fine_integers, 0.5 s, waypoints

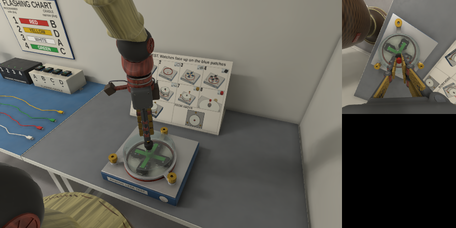R 412 97 950, -1 0 -100, 72 69 0, 15. Base. Camera 66 -241 1393, 65 45 -61, 56 -83 -3
41240,9721,95037,-12340,-28836,28,1455,0,0,0

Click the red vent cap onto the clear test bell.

41152,9540,94637,-12340,-28842,29,18,2,0,-1
